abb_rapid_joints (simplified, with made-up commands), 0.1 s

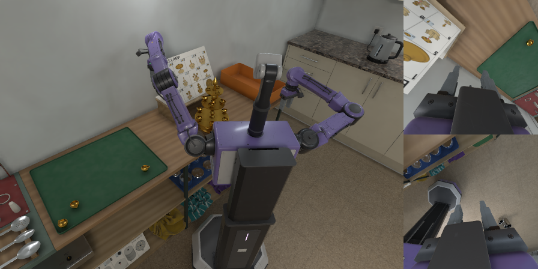R joints 118 68 78 109 -31 -125 60, 456 -308 1029, 0 0 -100, 42 -91 0, 42. L joints 151 25 5 57 9 -113 -83, 550 447 1165, 1 5 -100, -94 35 1, 52. Torso joints 696. Base. Camera -675 296 1832, 74 -8 -67, -7 -100 4
T_ROB_R: MoveAbsJ [118.4,68.0,78.1,109.2,-31.2,-125.0,60.3], v10, fine, tool0;
T_ROB_R: g_MoveTo 42.1;
T_ROB_L: MoveAbsJ [151.2,25.5,5.1,56.9,9.5,-112.8,-83.3], v10, fine, tool0;
T_ROB_L: g_MoveTo 52.1;
Set_torso [696.2];
Set_base [0.0,0.0,0.0];

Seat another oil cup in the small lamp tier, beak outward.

T_ROB_L: MoveAbsJ [151.1,25.8,-3.8,55.9,11.6,-110.6,-65.7], v400, fine, tool0;
Set_base [0.0,-0.1,0.0];
